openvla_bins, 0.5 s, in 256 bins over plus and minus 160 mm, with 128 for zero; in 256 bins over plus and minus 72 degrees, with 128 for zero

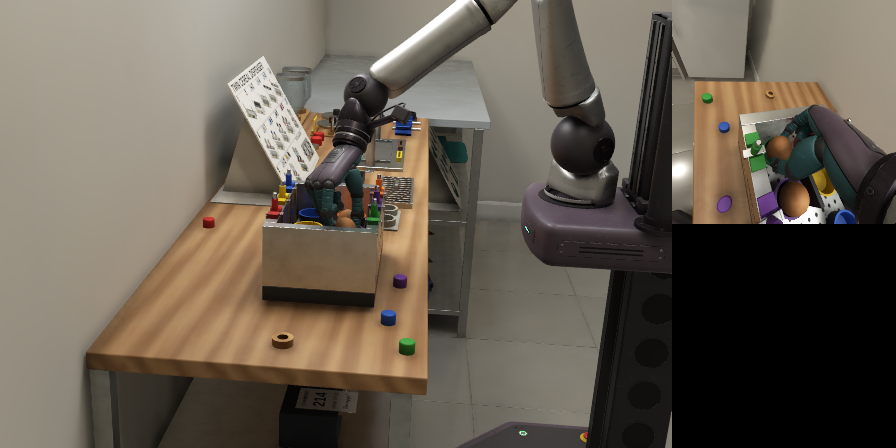R 14 6 1445, 16 97 15, -71 22 -66, 21, tips 15 22 124, 15 70 125, 6 45 65, -10 42 57, -22 41 52. Base. Camera 593, 3 -94 -33

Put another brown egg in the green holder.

128 131 129 128 128 128 14 127 125 129 127 130 129 128 128 128 128 128 128 128 128 128 128 128 128
